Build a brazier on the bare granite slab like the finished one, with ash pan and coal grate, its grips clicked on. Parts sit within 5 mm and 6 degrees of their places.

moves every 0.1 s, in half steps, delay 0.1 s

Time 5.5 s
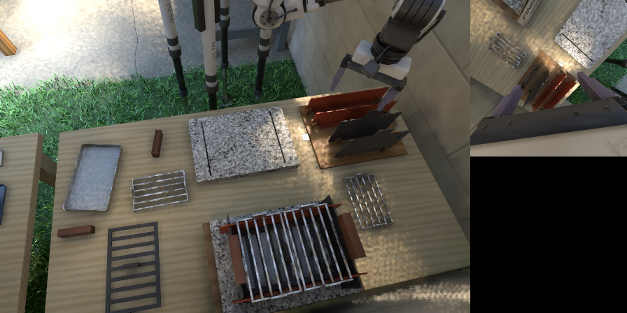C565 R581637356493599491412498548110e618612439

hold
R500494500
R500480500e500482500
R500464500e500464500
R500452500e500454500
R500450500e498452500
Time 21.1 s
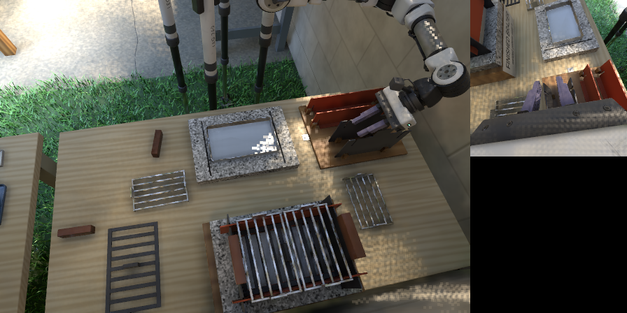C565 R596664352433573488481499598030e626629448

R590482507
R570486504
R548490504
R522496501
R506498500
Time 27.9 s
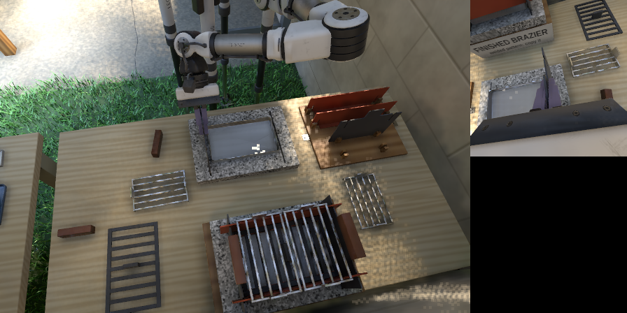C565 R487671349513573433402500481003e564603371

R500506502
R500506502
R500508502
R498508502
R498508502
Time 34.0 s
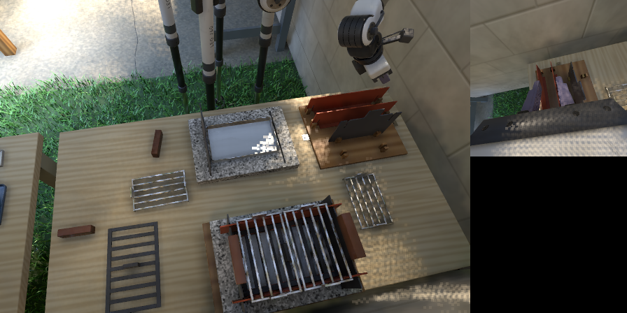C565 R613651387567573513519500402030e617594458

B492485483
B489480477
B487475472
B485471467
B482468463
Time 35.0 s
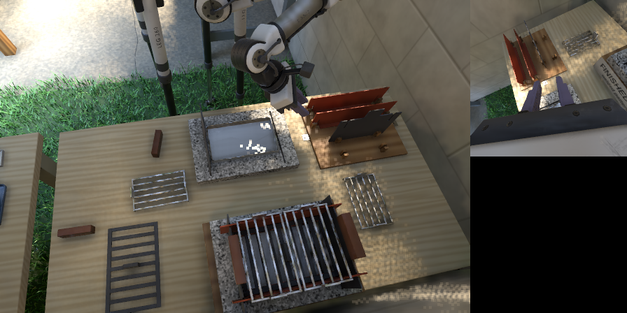C565 R549651357568573496494500400030e574594426

B477459452
B478460454
B479462456
B480464459
B481467462
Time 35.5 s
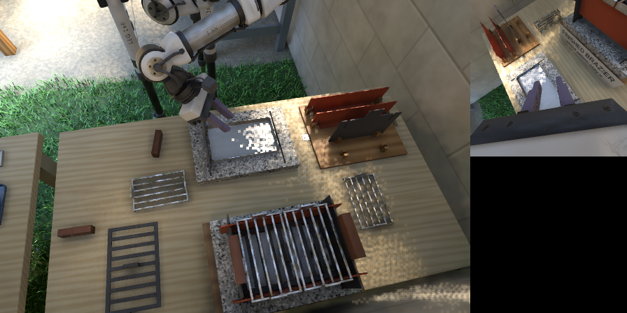C565 R500651345566573484477500403030e535594409

B484471466
B487475471
B489479476
B492484482
B495490488
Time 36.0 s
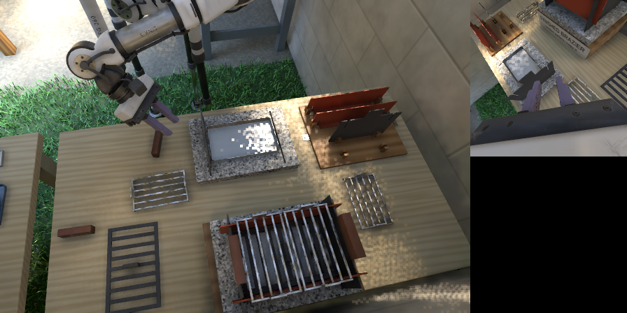C565 R467651342564573477466500406030e508594401

B497495494
hold
hold
hold
hold
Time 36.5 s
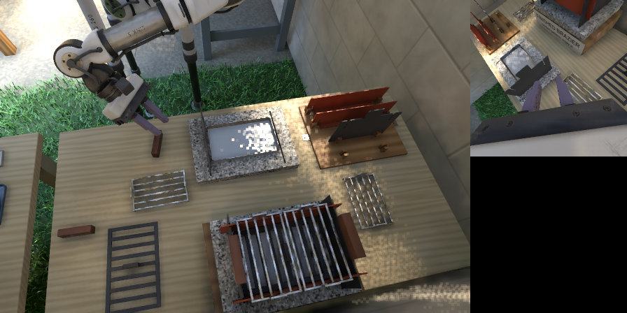C565 R462651342564573476465500406030e502594400

hold
R524500505500498500500
R550502508500494500500
R576504513500492500500
R592504515500490500500
R603504518500490500500
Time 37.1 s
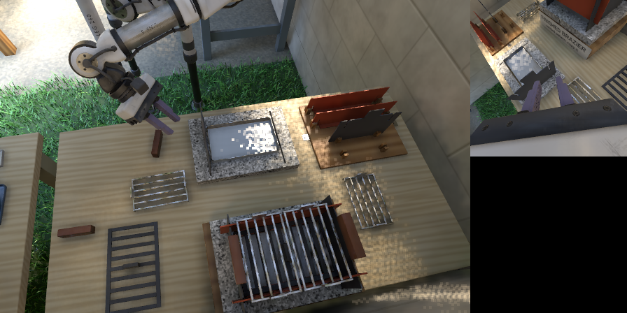C565 R472651344565573478468500405030e506595408

R605504518500490500500
R607504518500488500500
R607504518500488498500
R607504518500488498500
R605504518500490500500
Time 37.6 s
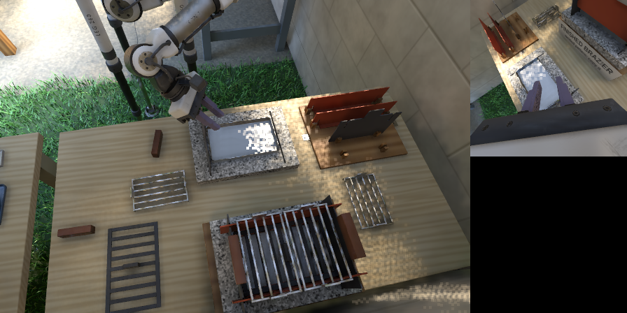C565 R500652348566573486478500402030e513598430

R605502518500490500500
R605504518500488498500
R605504518500488498500
R605504518498490500500
R605504520498490500500
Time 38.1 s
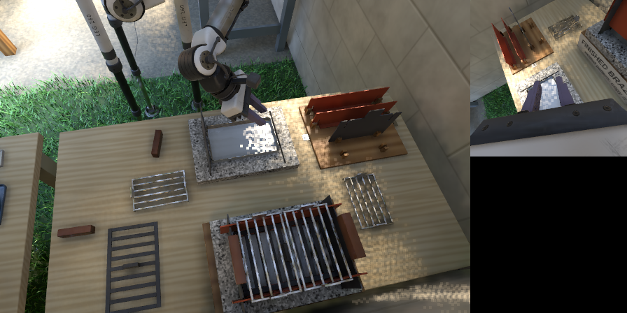C565 R529654353568573493489501401030e514601443

R605504520500488498500
R605504518500488498500
R606504516500488500500
R605504518500488500500
R603504518500490498500
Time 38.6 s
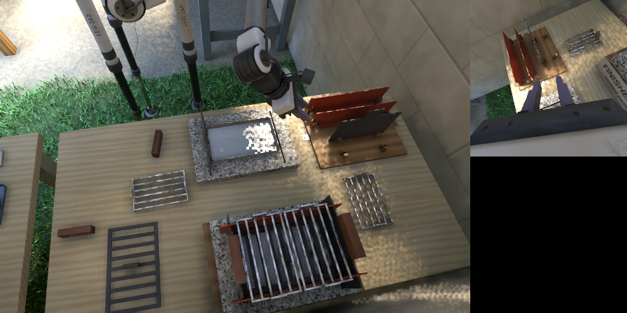C565 R558655358568574500500500400030e515605448

R604504516500490498500
R604504516500490500500
R604504516500490500500
R604504516500488498500
R598504513498490498500
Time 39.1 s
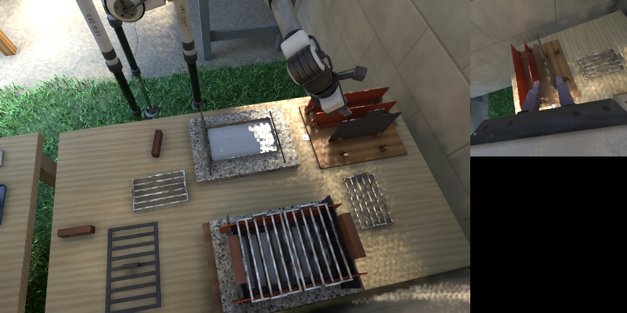C565 R587656363567574507510501401030e517610443

R588504513498492498500
R568504510500492498500
R546502504
R522498499500498500500
hold
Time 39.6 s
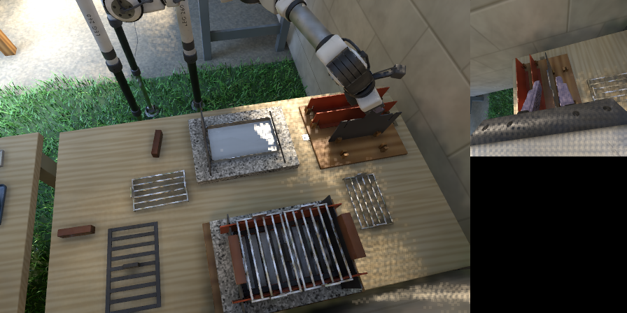C565 R608657366567573512518500402030e518615433

hold
hold
hold
hold
R512516502
R524532503
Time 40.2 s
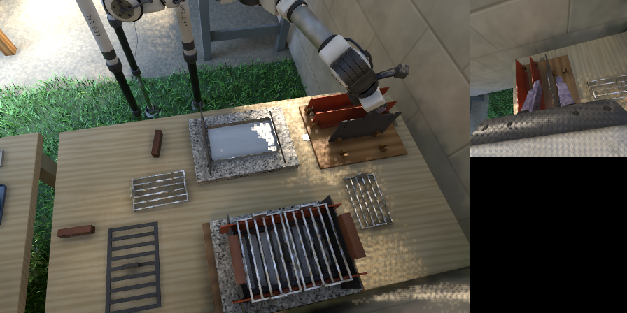C565 R609657366567573513518500402030e518615432

R532542503
R532542505500500498500
R522540503
R512534500
R506534500
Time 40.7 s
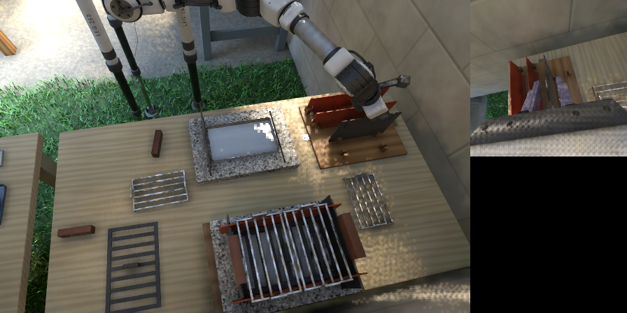C565 R616667367567573513519500402030e519621429

R504534502
R504532502
R502528502
R502516500
hold
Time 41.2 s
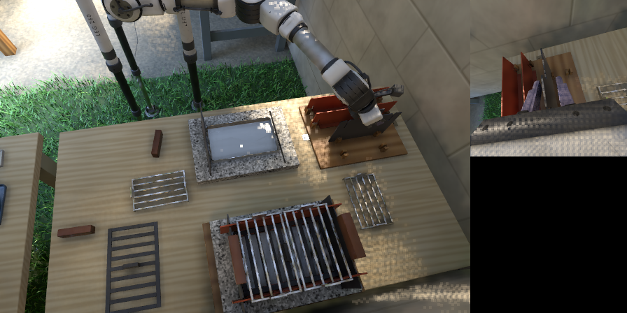C565 R617675367567573513519500402030e519626428

hold
R498500498
R498500500500500500470
R500500500
hold
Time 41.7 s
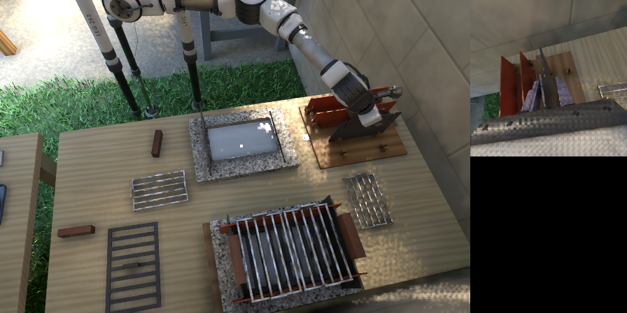C565 R617676367567573513518500402030e519626428

hold
hold
hold
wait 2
R500476500
R498450500
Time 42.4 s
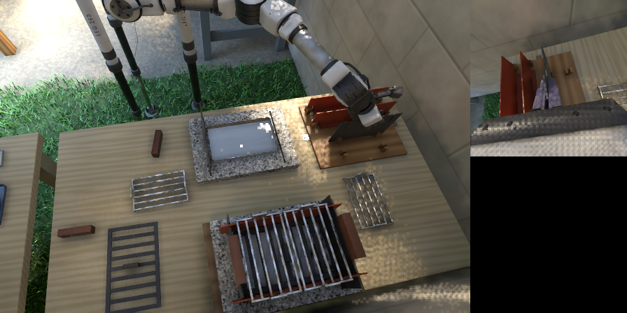C565 R617676367567573513519500402003e519626428

R492416500498506500500
R482400499498512500500
R466412497498522498500
R450436494500532498500
R444456494500538500500
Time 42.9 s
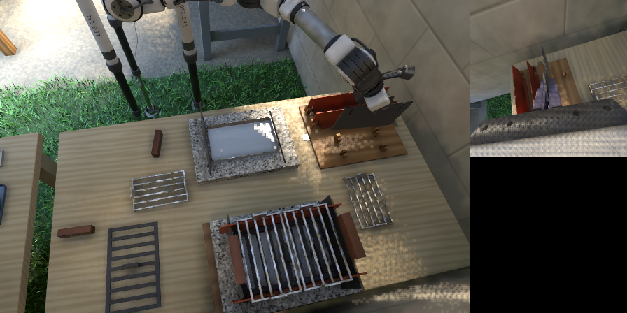C565 R613658367568573506509499400003e518616435

R444466492500538500500
R442472492500538500500
R440474492500538500500
R440476494500538500500
R440480494500538500500
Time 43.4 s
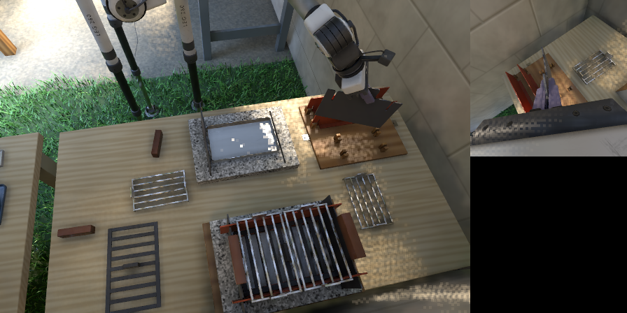C565 R598649365566573482474500403003e516611454

R440484492500538500500
R440488492500538500500
R440492494498538500500
R440494496498538500500
R438500496500538500500
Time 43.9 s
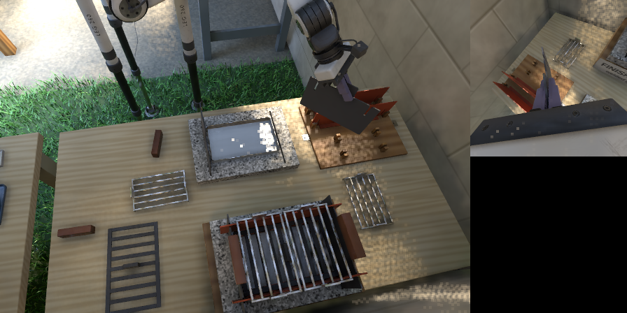C565 R581646363555573460442500419003e512612468

R438504494500538500500
R438508494498538500500
R436510494498538500500
R436512496500538500500
R438514496500538498500
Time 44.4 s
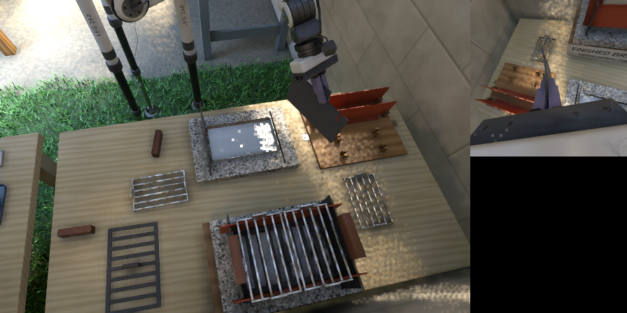C565 R565649361538573443417499444003e509618478

R438520498500538498500
R438526498500536500500
R448538498500530502500
R458550499500524500500
R474550499500516500500
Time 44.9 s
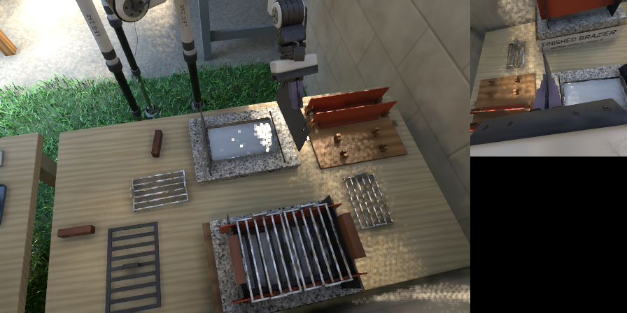C565 R549656360517573433403500474003e508628483

R490540502
R498522502
hold
hold
hold
hold
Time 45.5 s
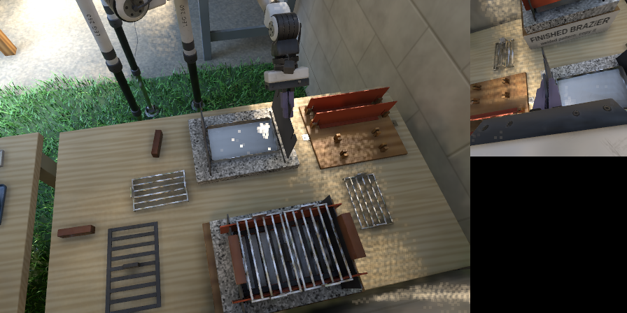C565 R545665360513573432402500481003e507634484

hold
hold
R500496502
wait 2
R498498502
R498504502
R496508502502502500500
R496508502
R496506500
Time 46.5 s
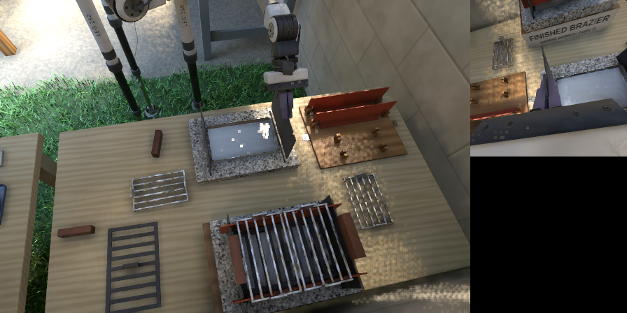C565 R545667360512573433402500482003e507635484

R498506500
R498508502
R500508502
R500508502
R500508500
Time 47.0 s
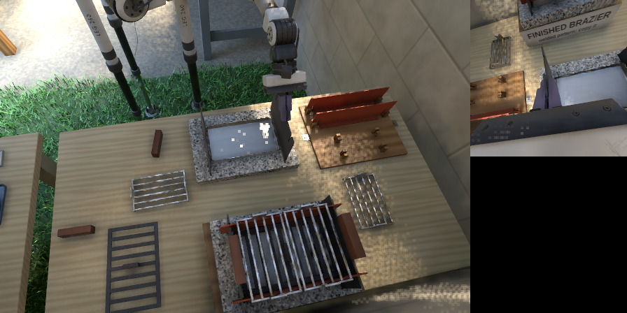C565 R545669360512573433402500482003e507636484

R498508500
R498506502
R500506502
R500506502
R498508500
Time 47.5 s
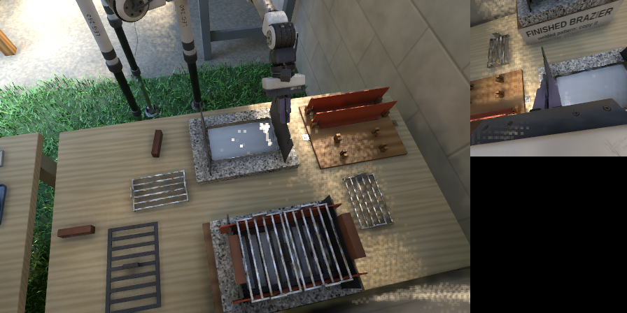C565 R544672360512573433402500482003e507638484

R498508502502500498500
R498508502
R498508502500500498500
R496508502
R496506502502500498500
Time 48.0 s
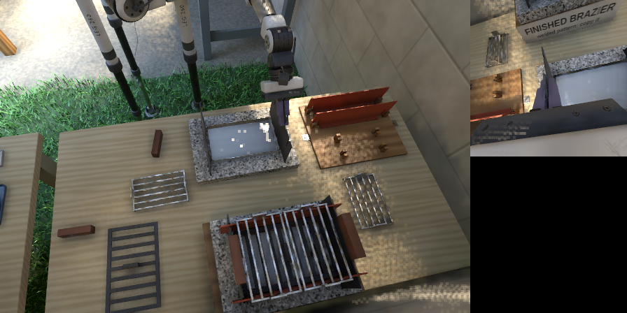C565 R544675360513573433402501482003e507639484

hold
hold
hold
R500502500502500500527
hold
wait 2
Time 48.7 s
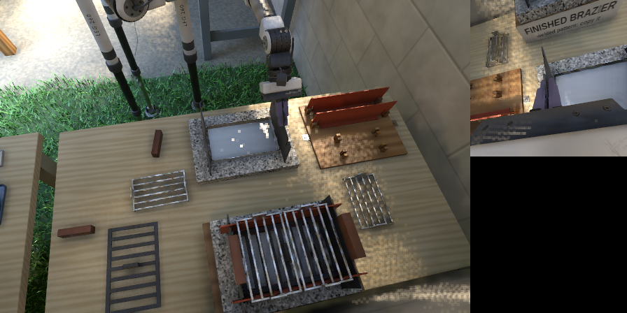C565 R544676360514573433402502482003e506639485

hold
hold
R500498500
R500478500
R500454500
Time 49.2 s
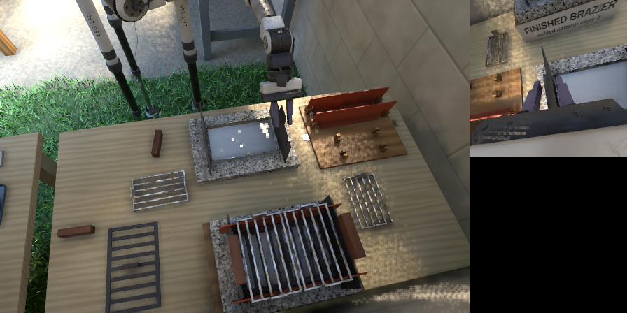C565 R544676360514573434402502482030e506639484

R508430500500496500500
R520416503500488500500
R538422503500478502500
R554438506502470502500
R560452506502466502500
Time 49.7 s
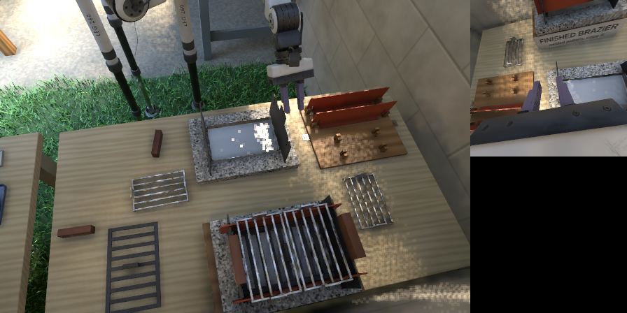C565 R550657361521574436405501470030e508628483

R562462508500464500500
R562466508500462500500
R560468510502464500500
R558472510502464502500
R558478514500464502500
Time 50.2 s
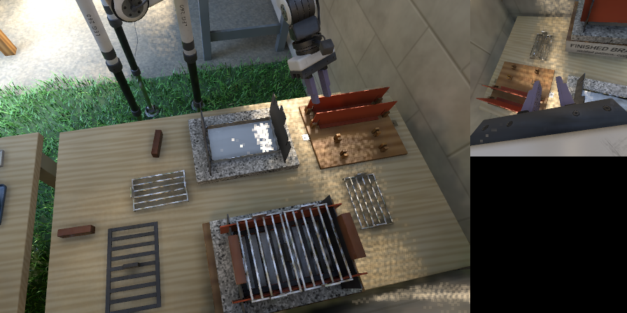C565 R566647363540575448420501440030e509616477

R555486518500464500500
R553492524502464500500
R549498526502464502500
R547504528500464502500
R545512534500464500500
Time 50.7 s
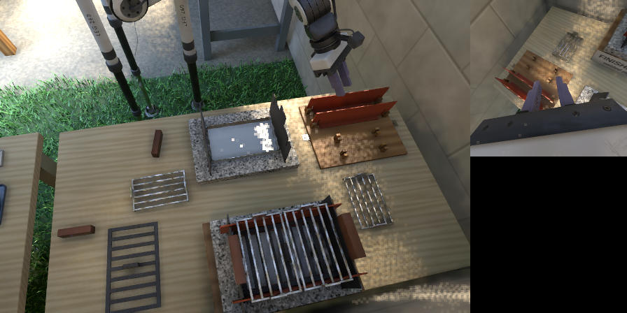C565 R581644369554576464444500417030e511610471

R543520538502464500500
R539528541502464502500
R536536545500464502500
R534542549500464502500
R532546551500464502500
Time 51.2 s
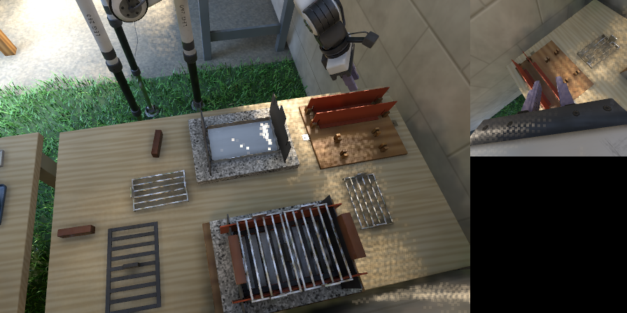C565 R592652380562577485476500403030e512609468

R532546551500464502500
R532546551500464502500
R530544547500466500500
R524540543500470500500
R519530533502478502500
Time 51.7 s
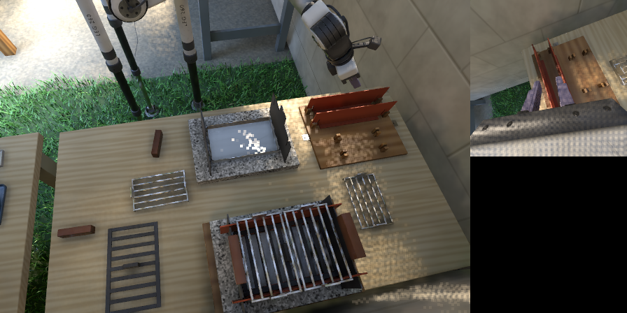C565 R600664393562578505508499400030e514613465

R513520524502484502500
R506510512500492500500
hold
R500500500
hold
hold
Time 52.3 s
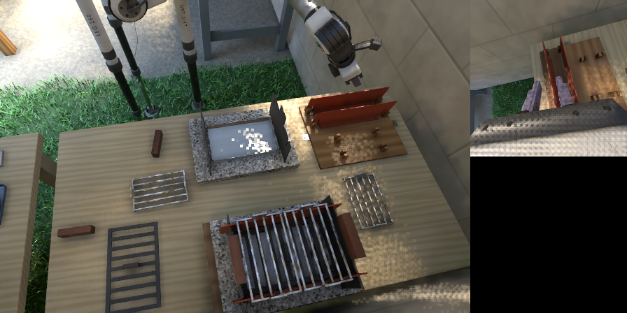C565 R603667398561579511518500402030e514616464

hold
R506524500
R512548502500498500500
R514566502
R516570503
R512560504
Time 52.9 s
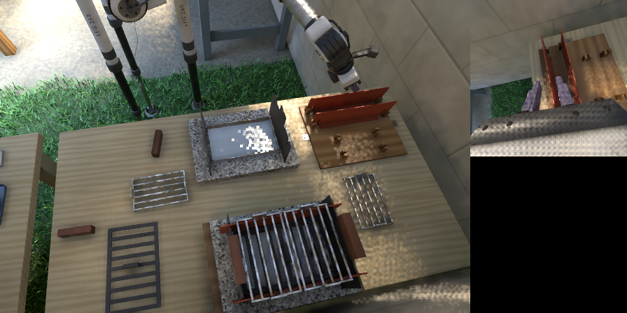C565 R605676398560579512519500402030e516620463

R508548504
R506540502500500500500
R504534500
R502520500
hold
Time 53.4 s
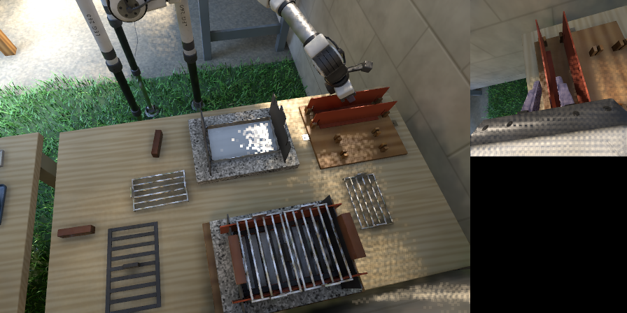C565 R607689399560579512519500402030e517627461

hold
R500498500500500500470
hold
R500500500
hold
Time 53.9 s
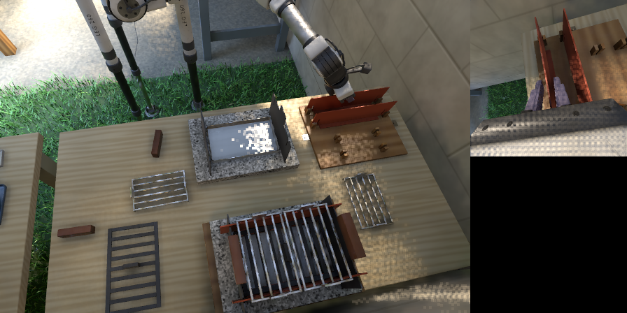C565 R607690399561579512519500402014e517628461

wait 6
R500502498
hold
hold
R500480498
R500454500
R498420500
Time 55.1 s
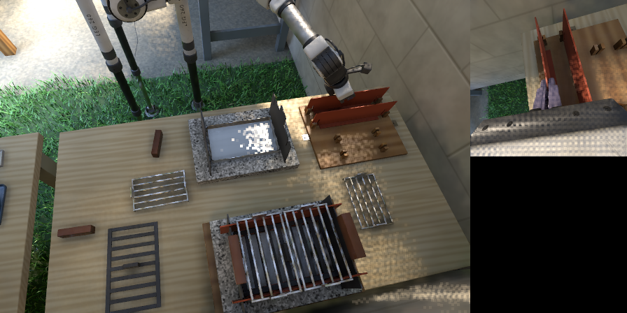C565 R607690399560579512519500402003e517627461

R486404502e492444512
R460404505
R436418506
R420434507
R410446507
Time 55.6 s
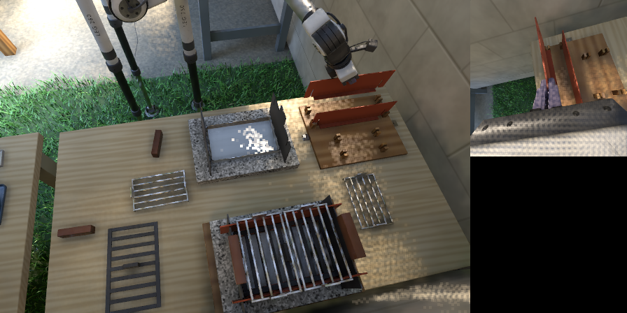C565 R599668399560579512519500402003e513614467

R408450509
R406450507
R406452505
R404454499
R402460493e487496522
